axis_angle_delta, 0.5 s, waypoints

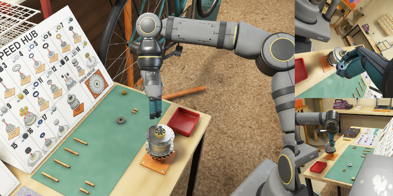R 429 106 126, -1 0 -100, -72 69 0, 19, tips 12 23 105, 20 55 105, 5 56 105. Camera 14 538 722, 53 -51 -68, -69 -72 1

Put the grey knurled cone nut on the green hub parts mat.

position: 7.8 -4.7 -7.9; rotation: -0.01 -0.02 -1.00 19.6; gripper: 0.4; thumb: 0.1 1.2 -0.3; index: -0.1 -0.6 -0.2; middle: 0.0 -0.6 -0.2
